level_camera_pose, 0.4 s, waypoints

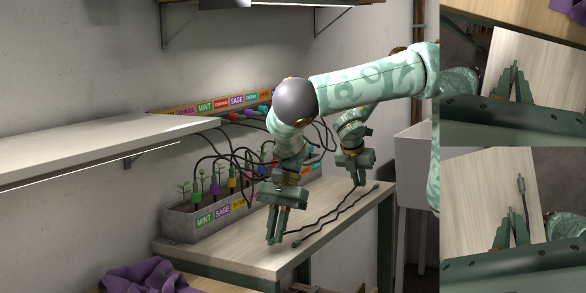R 411 464 1688, 25 88 39, 84 0 -54, 12. L 106 464 1240, -25 91 -34, -83 -1 56, 12. Base. Camera 1362, -1 20 98, 100 4 0
R603616672525588539584500446012 L527616560475591466417499556012 B500500500

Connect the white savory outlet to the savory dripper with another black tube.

R609586674518588545595497468000 L541586575487599494412491546000
